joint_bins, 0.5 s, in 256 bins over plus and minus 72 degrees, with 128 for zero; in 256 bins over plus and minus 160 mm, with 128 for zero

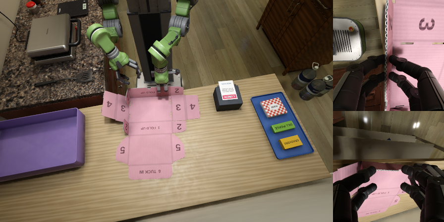R joints -4 -33 71 95 134 159 21, 417 -83 133, 19 37 -91, -33 90 30, 45, tips 18 -29 147, 18 31 146, -18 31 147, -18 -31 147. L joints -21 -27 76 67 122 143 -37, 448 69 56, 10 0 -99, 99 0 10, 0, tips 19 7 145, 18 -9 147, -18 -9 146, -18 8 147. Torso joints 710. Base. Camera 987 109 897, -43 -3 -90, 3 100 -4

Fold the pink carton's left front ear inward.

118 124 157 93 114 127 83 42 128 136 126 128 118 126 128 118 126 128 139 126 130 125 144 121 117 145 125 69 128 145 130 128 112 128 128 111 129 128 145 128 128 128 128 128
